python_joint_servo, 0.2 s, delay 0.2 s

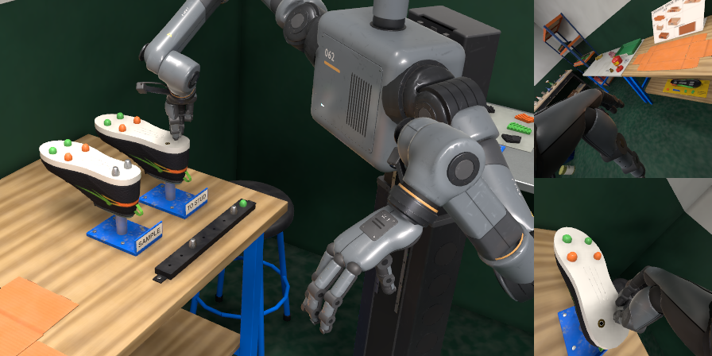R joints 34 109 -58 125 -108 90 -31, 317 -438 195, 1 1 -100, -40 -91 -1, 8, tips 17 32 123, 24 55 124, 6 59 124, -13 40 63. L joints -6 50 42 131 64 -102 10, 413 472 382, 0 0 -100, -100 0 0, 96, tips 17 13 122, 29 -106 123, 6 -107 125, -18 -107 121. Torso joints 749. Base. Camera 880 1077 978, -42 -77 -49, -89 45 5
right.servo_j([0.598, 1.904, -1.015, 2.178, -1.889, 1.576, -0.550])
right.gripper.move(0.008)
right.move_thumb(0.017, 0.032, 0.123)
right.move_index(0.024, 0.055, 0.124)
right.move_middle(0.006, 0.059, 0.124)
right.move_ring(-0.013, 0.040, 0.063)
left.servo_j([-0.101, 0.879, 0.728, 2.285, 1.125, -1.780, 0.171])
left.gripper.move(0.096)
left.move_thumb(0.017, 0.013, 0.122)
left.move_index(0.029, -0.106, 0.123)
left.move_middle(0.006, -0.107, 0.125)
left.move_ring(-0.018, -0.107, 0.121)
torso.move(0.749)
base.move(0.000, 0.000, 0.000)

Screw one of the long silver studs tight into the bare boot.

right.servo_j([0.625, 1.779, -1.072, 1.834, -1.426, 1.705, 0.048])
right.gripper.move(0.000)
right.move_thumb(0.018, 0.045, 0.119)
right.move_index(0.023, 0.049, 0.122)
right.move_middle(0.006, 0.053, 0.121)
right.move_ring(-0.013, 0.041, 0.058)
left.servo_j([-0.104, 0.877, 0.729, 2.285, 1.124, -1.779, 0.168])
